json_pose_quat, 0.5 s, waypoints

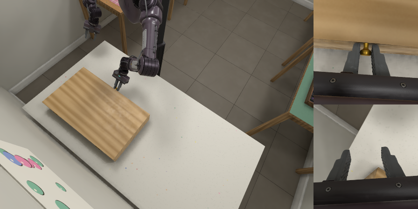R 357 -175 176, 41 0 -91, -80 48 -35, 50. L 343 273 101, 55 26 -79, 43 -90 0, 18. Base. Camera 477 921 1208, -27 -33 -90, -88 48 9
{"right": {"position": [0.357, -0.175, 0.176], "rotation": [0.180, -0.497, 0.843, -0.104], "gripper": 0.050}, "left": {"position": [0.343, 0.273, 0.101], "rotation": [0.070, -0.923, -0.210, -0.315], "gripper": 0.018}, "base": [0.000, 0.000, 0.000]}

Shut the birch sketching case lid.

{"right": {"rotation": [0.179, -0.497, 0.843, -0.104]}, "left": {"position": [0.344, 0.272, 0.101], "rotation": [0.071, -0.923, -0.210, -0.315], "gripper": 0.048}}
